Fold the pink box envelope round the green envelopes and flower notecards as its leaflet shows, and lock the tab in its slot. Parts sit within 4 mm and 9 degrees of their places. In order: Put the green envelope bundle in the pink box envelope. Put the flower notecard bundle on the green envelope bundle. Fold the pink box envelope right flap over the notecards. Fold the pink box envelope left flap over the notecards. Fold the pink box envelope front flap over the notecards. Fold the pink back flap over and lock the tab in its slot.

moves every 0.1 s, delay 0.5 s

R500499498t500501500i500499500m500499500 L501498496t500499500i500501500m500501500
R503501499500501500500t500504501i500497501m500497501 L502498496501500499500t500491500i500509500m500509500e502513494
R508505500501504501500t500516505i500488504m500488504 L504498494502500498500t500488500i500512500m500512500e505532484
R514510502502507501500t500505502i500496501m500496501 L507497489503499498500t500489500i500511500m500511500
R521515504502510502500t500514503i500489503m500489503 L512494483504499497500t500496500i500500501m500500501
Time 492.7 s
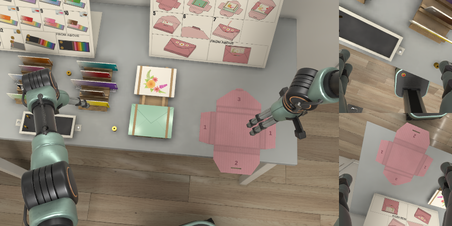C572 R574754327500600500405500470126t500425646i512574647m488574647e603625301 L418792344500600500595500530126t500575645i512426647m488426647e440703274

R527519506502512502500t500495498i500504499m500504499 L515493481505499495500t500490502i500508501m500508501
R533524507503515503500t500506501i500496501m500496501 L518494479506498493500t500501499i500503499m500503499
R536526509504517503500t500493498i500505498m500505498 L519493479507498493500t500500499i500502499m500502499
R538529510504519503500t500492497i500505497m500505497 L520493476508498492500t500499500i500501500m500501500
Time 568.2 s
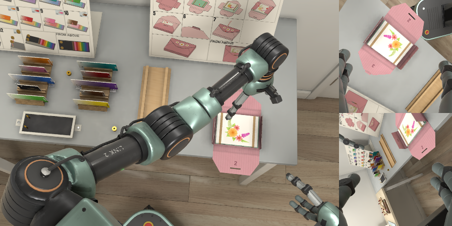C572 R584764279446554565533584458107t500437645i512561647m488561647e558743186 L560769342499597476413487453126t500575646i512426647m488426647e498713307

L499499498 B497507487
hold
hold
hold
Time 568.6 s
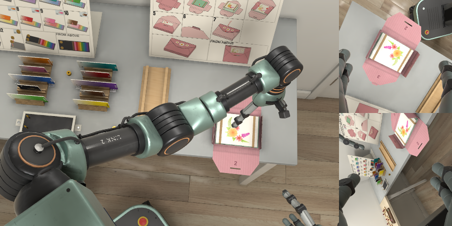C572 R579764268456554572526584453107t500437645i512561647m488561647e540743181 L565769334495597476407487466126t500575646i512426647m488426647e499713309

hold
hold
hold
hold
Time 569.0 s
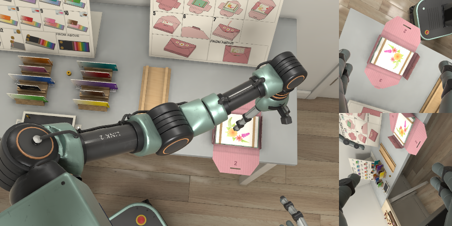C572 R577764265459554574524584452107t500437645i512561647m488561647e534743179 L567769331494597477405487470126t500575646i512426647m488426647e499714309

hold
hold
hold
hold
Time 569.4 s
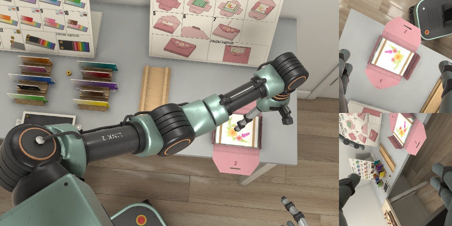C572 R578765265459554574524584452107t500437645i512561647m488561647e535743179 L567770331494597477405487470126t500575646i512426647m488426647e499714309

R498503500e501504502 L498503500e501502501
R498510500e501511502 L498510500e501509501
R499519500e501518502 L498519499e501516501
R500524500e501521502 L499524500e501519502
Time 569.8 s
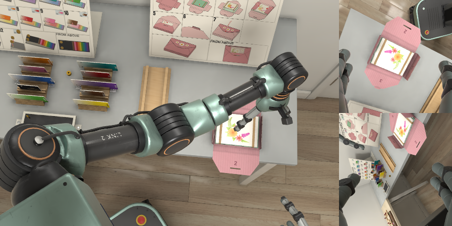C572 R578765265459554574524584452107t500437645i512561647m488561647e535743179 L567770331494597477405487470126t500575646i512426647m488426647e499714309

R499526500e500522502 L499526500e501520502
R499525500e500523502 L499524500e501520502
R498522499e501522501 L498522499e501520501
R499519499e501521501 L498520499e501520501
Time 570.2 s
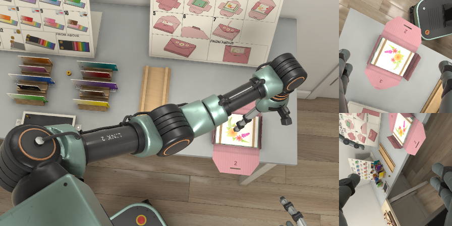C572 R578767265459554574524584452107t500437645i512561647m488561647e534745179 L567772331494597477405487470126t500575646i512426647m488426647e499716309

R499520499e501521502 L498519499e501519501
R499520500e501521502 L499519500e501519501
R499518500e501521502 L499518500e501519501
R499513500e502521501 L499514500e501519501
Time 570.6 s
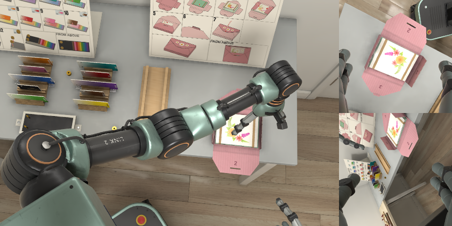C572 R578777265459554574524584452107t500437645i512561647m488561647e534754179 L567782331494597477405487470126t500575646i512426647m488426647e499725309

R499507500 L498507500
hold
hold
hold
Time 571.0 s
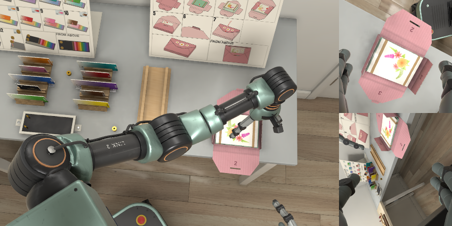C572 R578786265459554574524584452107t500437645i512561647m488561647e534763179 L567791331494597477405487470126t500575646i512426647m488426647e499734309

hold
L497501501501502499500
R499499500 L496504503503505499500
L493508505505510498500
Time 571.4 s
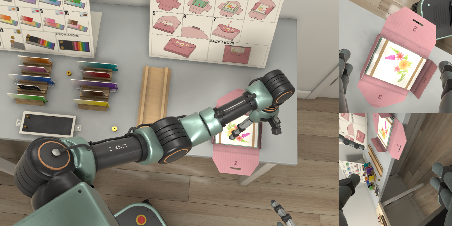C572 R578790265459554574524584452107t500437645i512561647m488561647e535768179 L567795331494597477405487470126t500575646i512426647m488426647e499739309

L491511506507514496500
L489513508508516495500
L488514509509516496500
L489513509509516496500
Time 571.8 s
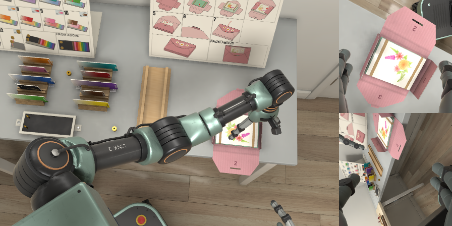C572 R578790265459554574524584452107t500437645i512561647m488561647e535768179 L567795331494597477405488471126t500575646i512426647m488426647e499739309

L490512507508515496500
L492510506506512497500
L494507504504508498500
L497502502502504499500
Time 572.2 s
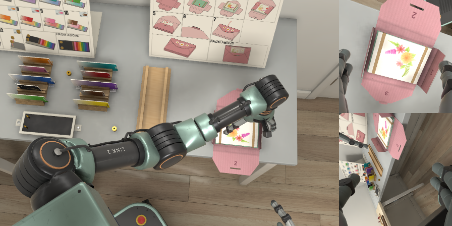C572 R578790265459554574524584452107t500437645i512561647m488561647e535768179 L564799334496599487401494487126t500575646i512426647m488426647e495745305

hold
hold
hold
Lt500502499i500498499m500498499
